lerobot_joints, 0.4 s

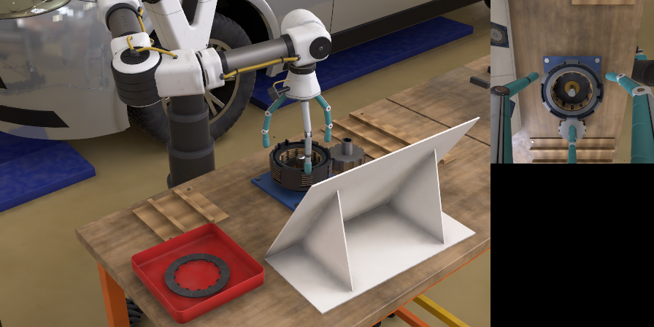R joints 77 35 -77 98 -101 96 99, 494 -74 99, 0 0 -100, -79 61 0, 155, tips 0 -84 200, 73 42 200, -73 42 199. Torso joints 401. Base. Camera 1372 -1108 906, -61 59 -53, 71 71 -3
{"j1.pos": 77.5, "j2.pos": 35.0, "j3.pos": -77.3, "j4.pos": 98.1, "j5.pos": -100.6, "j6.pos": 96.5, "j7.pos": 99.1, "grip.pos": 89, "thumb_x.pos": 0.0, "thumb_y.pos": -83.9, "thumb_z.pos": 199.7, "index_x.pos": 72.7, "index_y.pos": 41.8, "index_z.pos": 199.6, "middle_x.pos": -72.5, "middle_y.pos": 41.8, "middle_z.pos": 199.4, "t1.pos": 400.6, "forward.pos": 0.0, "left.pos": 0.0, "turn_left.pos": 0.0}

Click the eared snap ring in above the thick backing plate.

{"j1.pos": 76.8, "j2.pos": 35.0, "j3.pos": -77.6, "j4.pos": 97.9, "j5.pos": -101.2, "j6.pos": 95.8, "j7.pos": 98.9, "grip.pos": 89, "thumb_x.pos": 0.0, "thumb_y.pos": -84.0, "thumb_z.pos": 199.7, "index_x.pos": 72.9, "index_y.pos": 42.1, "index_z.pos": 199.5, "middle_x.pos": -72.9, "middle_y.pos": 42.0, "middle_z.pos": 199.3, "t1.pos": 400.6, "forward.pos": 0.0, "left.pos": 0.0, "turn_left.pos": 0.0}
